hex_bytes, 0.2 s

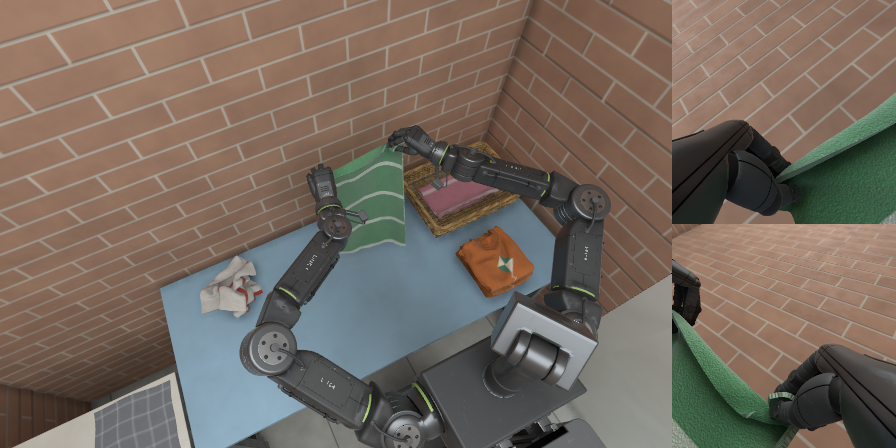R 92 781 723, -74 53 42, -46 -85 26, 0, tips 11 35 105, 18 42 105, 4 43 106, -11 39 103, -23 40 92. L -89 782 639, -18 57 80, 13 82 -56, 0, tips 12 -29 105, 18 -39 105, 6 -42 107, -10 -38 102, -24 -40 92. Base. Camera 1328, -6 85 52, 100 7 0

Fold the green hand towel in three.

800800800800800800FFF800800800800800800800800800800800800800800800800800800800800800FFF800800800800800800800800800800800800800800800800800800
